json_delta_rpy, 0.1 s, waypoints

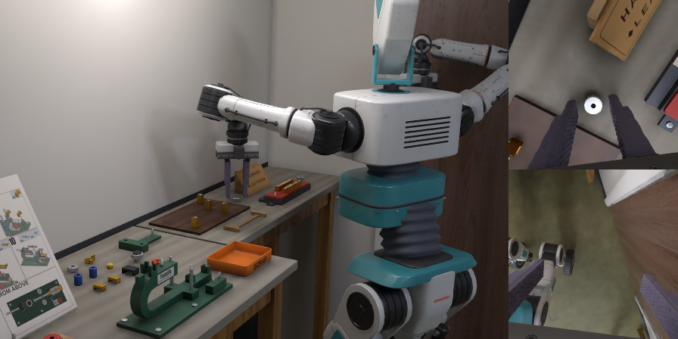R 280 -340 241, 0 0 -100, 0 -100 0, 128. L 518 189 26, 0 0 -100, -42 -91 0, 42. Base. Camera -1238 1365 632, 79 -56 -24, -57 -82 2

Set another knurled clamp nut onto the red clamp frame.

{"right": {"position": {"x": 0.1, "y": 0.0, "z": 0.0}}, "left": {"position": {"x": 1.1, "y": -0.6, "z": -11.2}, "rotation": {"roll": 0.0, "pitch": -0.1, "yaw": -0.1}, "grip": 0.28}}
